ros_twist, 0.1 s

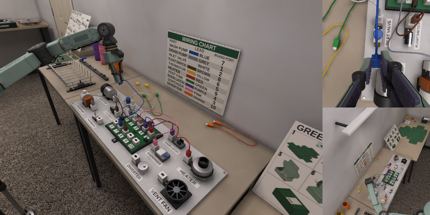R 815 -135 1003, 1 -29 -96, -100 -6 0, 15. Base. Camera 360 -953 1450, 56 60 -57, 74 -67 3

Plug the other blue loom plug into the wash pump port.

twist: {linear: {x: -0.013, y: 0.012, z: -0.017}, angular: {x: -0.47, y: -0.12, z: 1.15}}
gripper: {position: 0.000}
cmd_vel: {linear: {x: 0.000, y: 0.000}, angular: {z: 0.00}}
